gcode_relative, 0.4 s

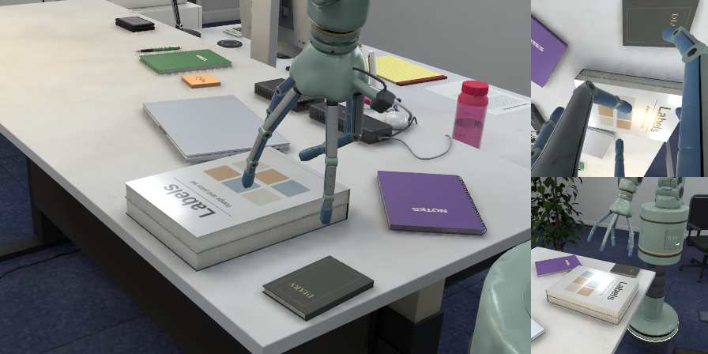R 293 -447 151, 6 -31 -95, 99 -8 8, 134, tips 0 20 176, 93 -30 192, 59 81 192, -59 81 192, -93 -30 192. Camera 262 475 547, 10 -90 -41, -99 -13 4

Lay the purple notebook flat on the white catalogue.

G91 G1 X-63.8 Y-62.1 Z-26.6 A-1.5 B-10.6 C-24.2 S134.0
